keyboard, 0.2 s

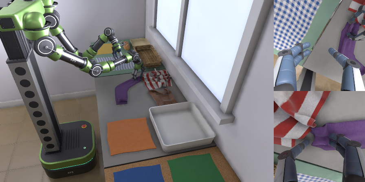R 6 956 1480, -4 100 -5, -68 -6 -73, 52, tips 0 -35 145, 12 34 147, -12 34 147. L -157 822 1551, 9 99 7, 62 0 -78, 48, tips 0 33 145, 12 -32 146, -12 -32 147. Base. Camera 975, 0 60 80, 100 1 0

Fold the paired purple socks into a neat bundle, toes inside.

R> a3 s3 x9 thumb 0 2 0 index 0 -3 0 middle 0 -2 0
